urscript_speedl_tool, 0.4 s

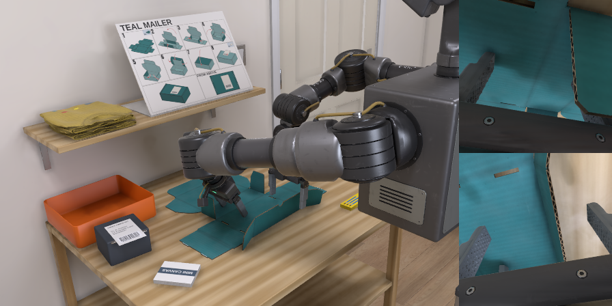R 142 655 1251, -4 100 3, 68 5 -74, 110. L -27 696 1279, 34 88 32, -68 0 74, 88. Camera 714, -2 37 93, 100 6 0

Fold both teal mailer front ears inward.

speedl(in_tool([0.003, 0.004, 0.001, 0.00, 0.00, 0.00]), a=5) # right
rq_move(0) # right
speedl(in_tool([0.000, 0.000, 0.000, 0.00, 0.00, 0.00]), a=5) # left
rq_move(47) # left
